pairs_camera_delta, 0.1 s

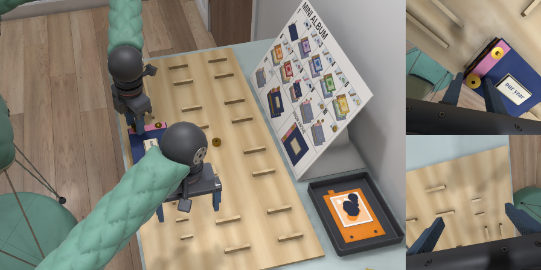R -31 162 1137, 2 69 72, -97 18 -14, 110. L -180 -26 1405, 2 69 72, 65 54 -53, 36. Camera 1065, -2 -69 -72

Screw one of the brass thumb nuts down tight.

L: position x=+0 y=+0 z=+0 rotation rx=-0.5 ry=-19.6 rz=-20.6
